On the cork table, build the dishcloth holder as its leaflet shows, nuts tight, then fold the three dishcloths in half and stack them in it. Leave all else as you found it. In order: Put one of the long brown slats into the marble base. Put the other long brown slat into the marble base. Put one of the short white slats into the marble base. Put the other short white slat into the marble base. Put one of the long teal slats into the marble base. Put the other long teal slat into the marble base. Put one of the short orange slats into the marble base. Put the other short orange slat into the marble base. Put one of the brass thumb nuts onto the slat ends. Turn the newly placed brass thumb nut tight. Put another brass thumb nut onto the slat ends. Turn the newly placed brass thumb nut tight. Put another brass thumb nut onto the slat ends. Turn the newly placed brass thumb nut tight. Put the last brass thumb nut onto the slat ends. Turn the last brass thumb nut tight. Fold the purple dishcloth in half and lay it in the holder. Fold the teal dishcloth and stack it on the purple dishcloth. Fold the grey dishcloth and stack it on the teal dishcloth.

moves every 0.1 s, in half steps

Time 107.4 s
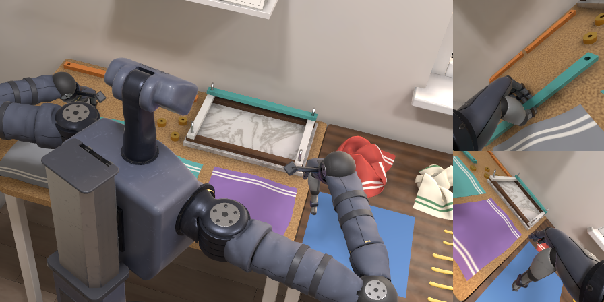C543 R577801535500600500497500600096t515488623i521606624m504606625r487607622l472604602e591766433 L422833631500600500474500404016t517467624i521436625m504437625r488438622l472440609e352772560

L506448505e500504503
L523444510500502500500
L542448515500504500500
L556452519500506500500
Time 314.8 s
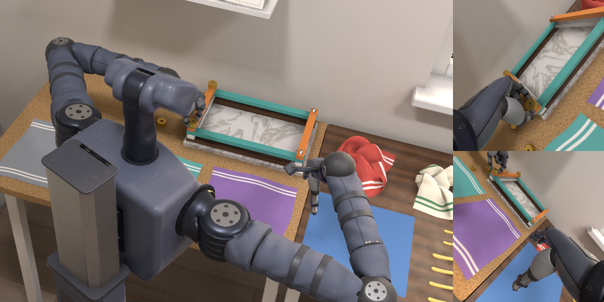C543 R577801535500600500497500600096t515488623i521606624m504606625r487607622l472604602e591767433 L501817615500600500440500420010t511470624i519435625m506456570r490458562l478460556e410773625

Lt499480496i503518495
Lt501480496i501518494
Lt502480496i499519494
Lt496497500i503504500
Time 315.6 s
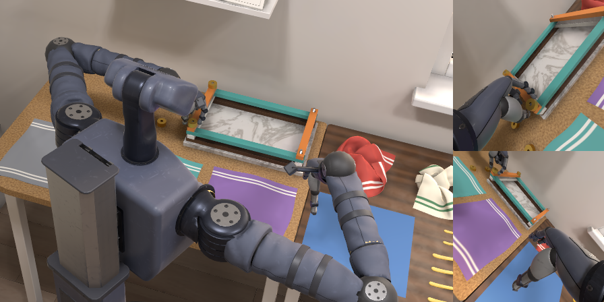C543 R577801535500600500497500600096t515488623i521606624m504606625r487607622l472604602e591767433 L500817615500600500440500420005t499467624i531438624m506456570r490458562l478460556e410773625

Lt511508500i488493500
L500500500t515507500i486494500
Lt512502500i489499500
Lt507494499i495507499
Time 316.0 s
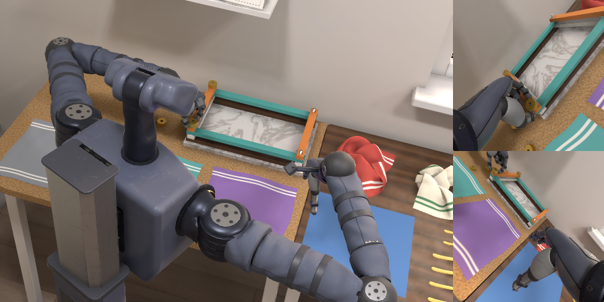C543 R577801535500600500497500600096t515488623i521606624m504606625r487607622l472604602e591767433 L500817615500600500440500420016t513474624i517431625m506456570r490458562l478460556e410773625

Lt503485497i500515497
Lt502482496i502518496
Lt498483495i503517495
hold
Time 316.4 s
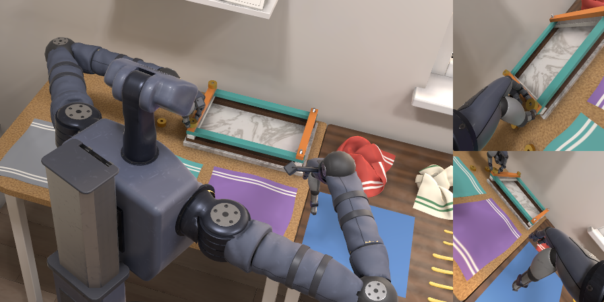C543 R577801535500600500497500600096t515488623i521606624m504606625r487607622l472604602e591767433 L500817615500600500440500420011t514471624i516435625m507456570r490458562l478460556e410773625

Lt498483495i504517494
Lt498482495
Lt498481495i503517494
Lt499480496i503518494
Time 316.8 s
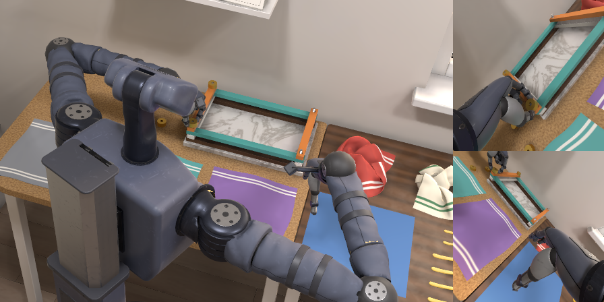C543 R577801535500600500497500600096t515488623i521606624m504606625r487607622l472604602e591767433 L501817615500600500440500420009t509470624i521436625m506456570r490458562l478460556e410773625

Lt500479496
Li500519494
Lt505481496
Lt497500501i503502500
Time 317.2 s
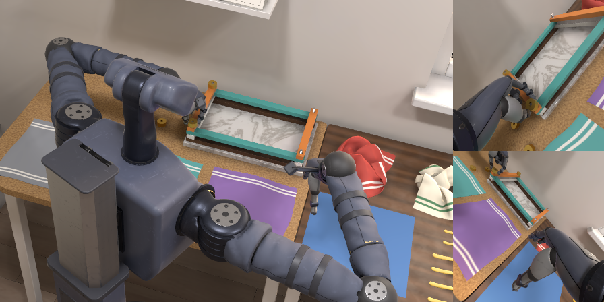C543 R577801535500600500497500600096t515488623i521606624m504606625r487607622l472604602e591767433 L500817615500600500440500420001t502464623i528439625m506456570r490458562l478460556e410773625

Lt495503501i504499500
Lt497504501
Lt502506500i498496500
Lt509508500i491493500
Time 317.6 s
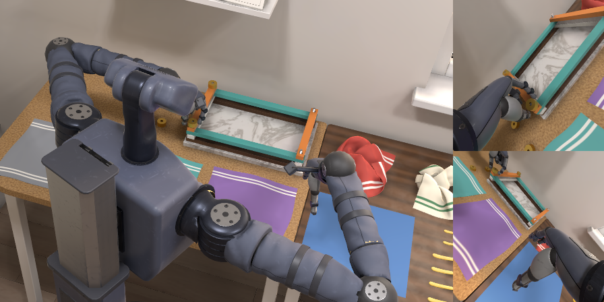C543 R577801535500600500497500600096t515488623i521606624m504606625r487607622l472604602e591767433 L500817615500600500440500420008t500468624i530436625m506456570r490458562l478460556e410773625

Lt514508500i486493500
Lt513504499i487497499
Lt509497499i493504499
Lt505488497i499512497
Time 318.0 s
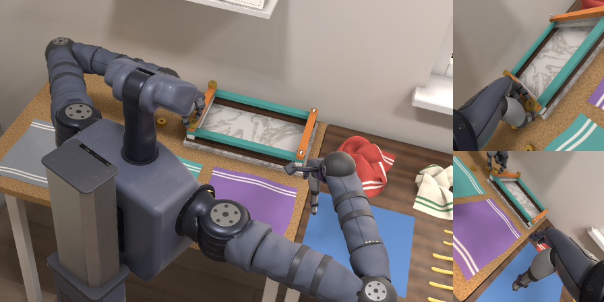C543 R577801535500600500497500600096t515488623i521606624m504606625r487607622l472604602e591767433 L500817615500600500440500420013t514473624i516433624m506456570r490458562l478460556e410773625

Lt503482496i502517496
Lt498483496i502517496
hold
Lt498483495i503517495
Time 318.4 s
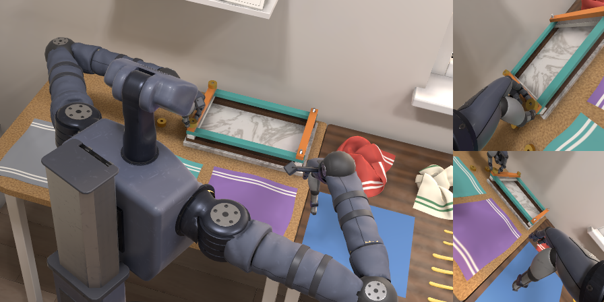C543 R577801535500600500497500600096t515488623i521606624m504606625r487607622l472604602e591767433 L500817615500600500440500420010t512471624i516435625m507456570r490458562l478460556e410773625

Lt499482495i504517494
Lt500481495i505517494
Lt500480495i504517494
Lt501480496i502518495
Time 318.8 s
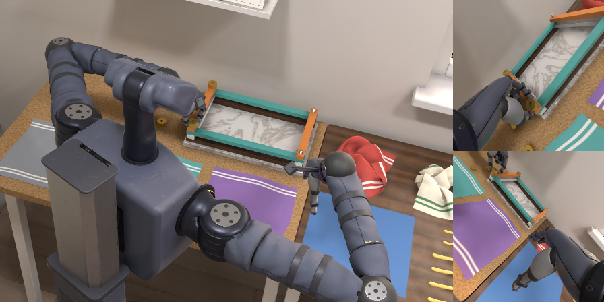C543 R577801535500600500497500600096t515488623i521606624m504606625r487607622l472604602e591767433 L500817615500600500440500420006t505468623i523437625m506456570r490458562l478460556e410773625

Lt503480497i500518495
hold
Lt498499500i503503499
Lt497502500i505500499
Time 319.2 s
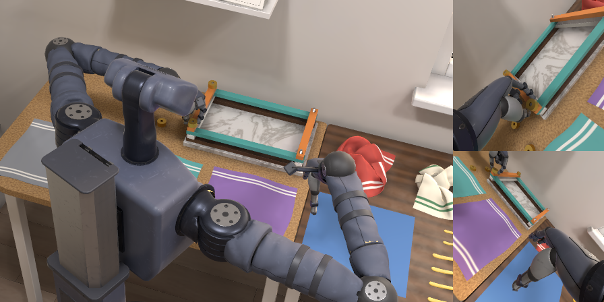C543 R577801535500600500497500600096t515488623i521606624m504606625r487607622l472604602e591767433 L500817615500600500440500420002t501464624i528438625m506456570r490458562l478460556e410773625

Lt496504500i504499499
Lt500505500i501497499
Lt506508500i494494500
Lt513508500i488493500
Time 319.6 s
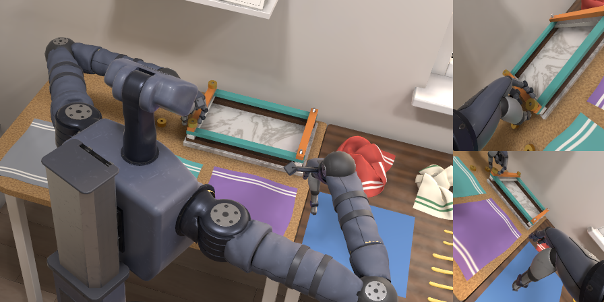C543 R577801535500600500497500600096t515488623i521606624m504606625r487607622l472604602e591767433 L500817615500600500440500420010t502470624i528434624m506456570r490458562l478460556e410773625

L500500500t515507500i486494500
Lt511501500i490500500
Lt506492499i496509499
Lt502483497i500517497
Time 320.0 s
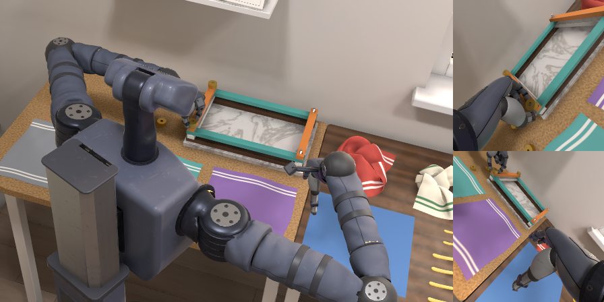C543 R577801535500600500497500600096t515488623i521606624m504606625r487607622l472604602e591767433 L500817615500600500440500420013t515472624i516434624m507456570r490458562l478460556e410773625

Lt502481496i502518496
Lt498483495i503517495
Lt498483495
Lt498482495i504517494
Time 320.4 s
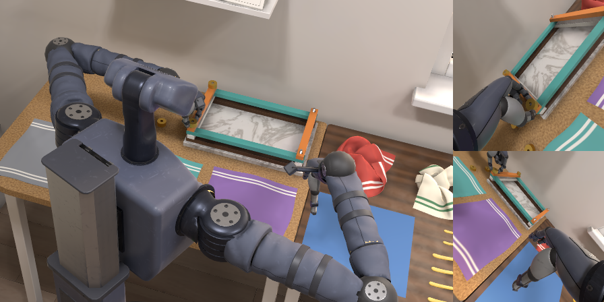C543 R577801535500600500497500600096t515488623i521606624m504606625r487607622l472604602e591767433 L500817615500600500440500420010t512471624i517435625m507456570r490458562l478460556e410773625

Lt499482495i504517494
Lt500481495i504518494
Lt501480496
Lt502480496i501518494
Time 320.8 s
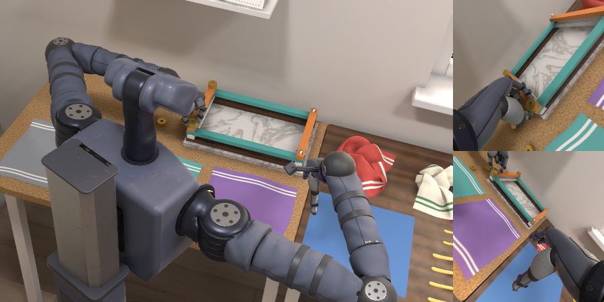C543 R577801535500600500497500600096t515488623i521606624m504606625r487607622l472604602e591767433 L500817615500600500440500420006t505467624i524437625m506456570r490458562l478460556e410773625

Lt504481497i499518495
Lt505482497
Lt497501501i503501500
Lt496504500i505499499
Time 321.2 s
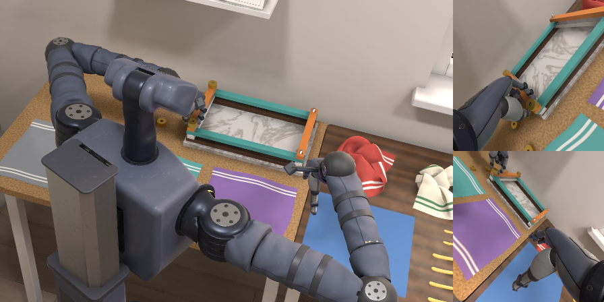C543 R577801535500600500497500600096t515488623i521606624m504606625r487607622l472604602e591767433 L500817615500600500440500420002t500464624i529439625m506456570r490458562l478460556e410773625

Lt498505500i503498499
Lt503507500i497495500
Lt510508500i490493500
Lt515507500i486493500
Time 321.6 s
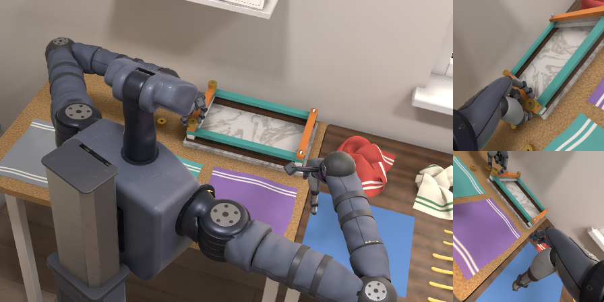C543 R577801535500600500497500600096t515488623i521606624m504606625r487607622l472604602e591767433 L500817615500600500440500420013t505472624i525433625m506456570r490458562l478460556e410773625

L500500500t513503500i488497500
Lt508495499i494505499
Lt504486497i499514497
Lt502482496i501518496
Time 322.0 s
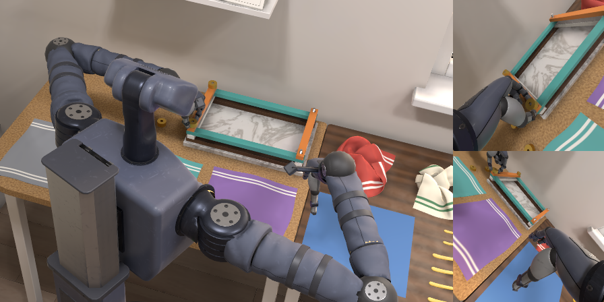C543 R577801535500600500497500600096t515488623i521606624m504606625r487607622l472604602e591767433 L500817615500600500440500420012t515472624i516434624m507456570r490458562l478460556e410773625

Lt498483496i502517496
Lt498483495i503517495
Lt498483495i504517495
Lt499482495i504517494
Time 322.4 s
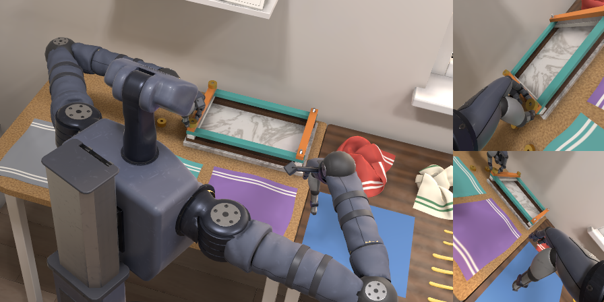C543 R577801535500600500497500600096t515488623i521606624m504606625r487607622l472604602e591767433 L500817615500600500440500420010t510470624i517435625m507456570r490458562l478460556e410773625

Lt500481495i504517494
Lt501481496i504517494
Lt502480496i503518494
hold
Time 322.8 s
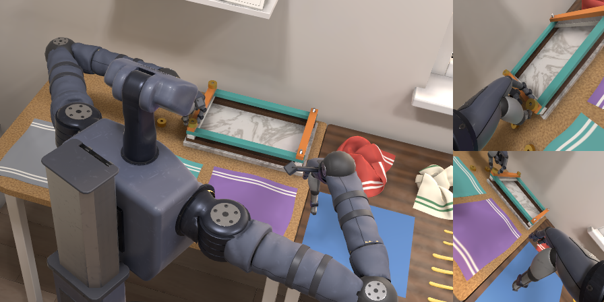C543 R577801535500600500497500600096t515488623i521606624m504606625r487607622l472604602e591767433 L500817615500600500440500420003t503465623i526438625m506456570r490458562l478460556e410773625

Lt505482497i497518494
Lt498501501i502502500
Lt496504501i504500500
Li504499500
